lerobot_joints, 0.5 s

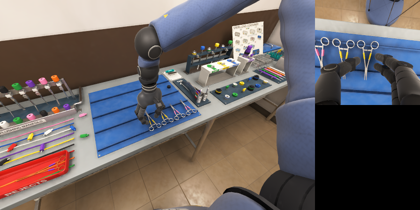R joints 124 29 -119 133 -62 14 86, 544 -91 50, 0 1 -100, -24 97 1, 38, tips 0 -31 177, 15 30 178, -15 29 178. Torso joints 603. Base. Head -14 44. Camera 135 -24 538, 69 -17 -70, -24 -97 0
{"j1.pos": 124.1, "j2.pos": 29.0, "j3.pos": -119.2, "j4.pos": 133.4, "j5.pos": -61.7, "j6.pos": 13.9, "j7.pos": 86.2, "grip.pos": 25, "thumb_x.pos": 0.0, "thumb_y.pos": -31.1, "thumb_z.pos": 177.0, "index_x.pos": 15.2, "index_y.pos": 29.9, "index_z.pos": 178.3, "middle_x.pos": -15.2, "middle_y.pos": 29.2, "middle_z.pos": 178.1, "t1.pos": 603.0, "forward.pos": 0.0, "left.pos": 0.0, "turn_left.pos": 0.0, "pan.pos": -14.1, "tilt.pos": 44.1}

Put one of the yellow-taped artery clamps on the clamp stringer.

{"j1.pos": 122.4, "j2.pos": 28.2, "j3.pos": -120.4, "j4.pos": 133.7, "j5.pos": -61.3, "j6.pos": 11.1, "j7.pos": 87.1, "grip.pos": 25, "thumb_x.pos": 0.0, "thumb_y.pos": -31.2, "thumb_z.pos": 176.9, "index_x.pos": 15.2, "index_y.pos": 29.9, "index_z.pos": 178.3, "middle_x.pos": -15.2, "middle_y.pos": 28.9, "middle_z.pos": 178.0, "t1.pos": 602.2, "forward.pos": 0.0, "left.pos": 0.0, "turn_left.pos": 0.0, "pan.pos": -14.0, "tilt.pos": 44.2}
